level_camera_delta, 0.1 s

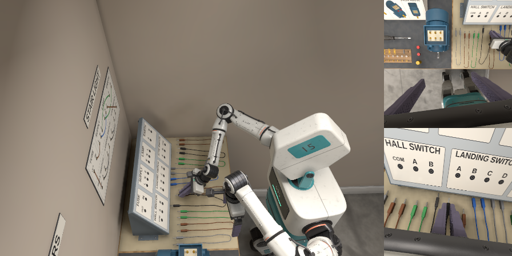R -89 1561 867, -58 82 -1, -2 0 100, 10. L 121 1198 563, 0 100 0, -17 0 99, 128. Base. Camera 2427, -2 76 65, 100 2 0

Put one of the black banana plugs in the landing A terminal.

R483468507501500477490 L500500500 B500500500
